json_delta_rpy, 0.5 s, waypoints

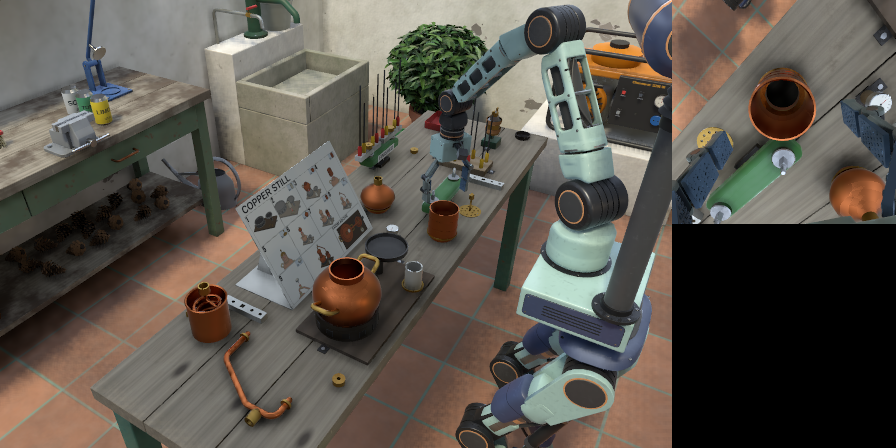R 429 -207 911, 1 0 -100, 50 87 1, 119. Base. Camera -81 1141 1787, 45 -69 -57, -84 -54 -2

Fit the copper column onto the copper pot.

{"arm": {"position": {"x": 0.1, "y": 0.0, "z": -55.1}, "rotation": {"roll": 0.1, "pitch": 0.0, "yaw": -0.2}}, "base": {"forward": 0.1, "left": -0.2, "turn_left": 0.0}}
